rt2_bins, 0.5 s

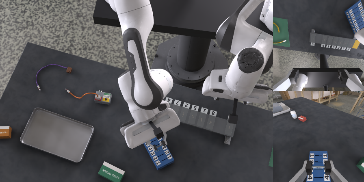R 784 -99 107, 68 51 -52, 60 -80 0, 25. L 641 115 267, 0 0 -100, 0 -100 0, 80. Camera 1197 -73 1573, -38 -9 -92, -16 99 -3

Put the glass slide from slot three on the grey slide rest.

0 128 128 135 128 128 128 187 128 128 128 128 128 128 0
